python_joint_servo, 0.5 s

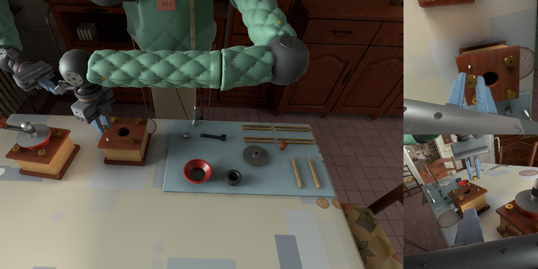R joints 80 132 -117 140 -5 33 60, 324 -471 183, 70 68 -22, 70 -72 0, 0. L joints 86 -3 -92 102 86 -89 154, 515 -319 163, -1 0 -100, -76 66 1, 18. Torso joints 640. Base. Camera 1078 -176 716, -63 19 -75, 26 97 3
right.servo_j([1.398, 2.299, -2.042, 2.447, -0.085, 0.568, 1.045])
right.gripper.move(0.000)
left.servo_j([1.500, -0.051, -1.612, 1.784, 1.495, -1.547, 2.693])
left.gripper.move(0.018)
torso.move(0.640)
base.move(0.000, 0.000, 0.000)

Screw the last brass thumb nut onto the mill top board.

right.servo_j([1.407, 2.294, -2.061, 2.441, -0.087, 0.567, 1.034])
left.servo_j([1.481, -0.060, -1.632, 1.772, 1.465, -1.525, 2.754])
left.gripper.move(0.009)
torso.move(0.646)
